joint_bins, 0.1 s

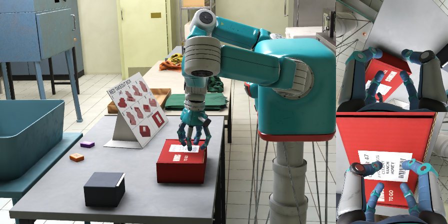R joints 116 20 -119 105 100 -42 -39, 380 -28 120, 11 0 -99, -72 68 -8, 51, tips 0 -32 124, 33 0 124, 0 33 124, -32 0 124. L joints 101 61 -103 133 86 -63 -14, 343 194 178, 9 0 -100, 25 97 2, 50, tips 0 32 123, 32 0 123, 0 -31 123, -32 0 123. Torso joints 485. Base. Camera 198 1634 714, 15 -95 -28, -99 -14 -4

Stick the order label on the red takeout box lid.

129 131 131 129 132 125 125 101 128 128 128 128 128 128 128 128 128 128 128 128 128 128 128 128 128 128 128 101 128 128 128 128 128 128 128 128 128 128 128 128 128 128 128 128
